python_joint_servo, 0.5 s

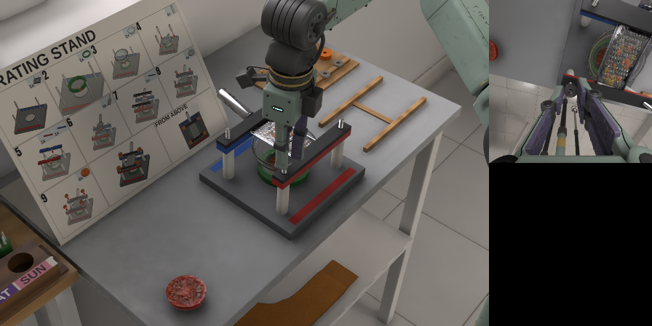R joints 13 113 -70 119 -60 95 80, 446 303 156, 0 0 -100, 53 -85 0, 21. Torso joints 585. Base. Camera -204 772 882, 63 -38 -68, -51 -86 0
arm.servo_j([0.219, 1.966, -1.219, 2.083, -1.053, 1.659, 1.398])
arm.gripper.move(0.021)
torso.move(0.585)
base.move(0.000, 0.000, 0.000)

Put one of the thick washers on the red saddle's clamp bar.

arm.servo_j([0.218, 1.963, -1.228, 2.090, -1.061, 1.652, 1.400])
arm.gripper.move(0.018)
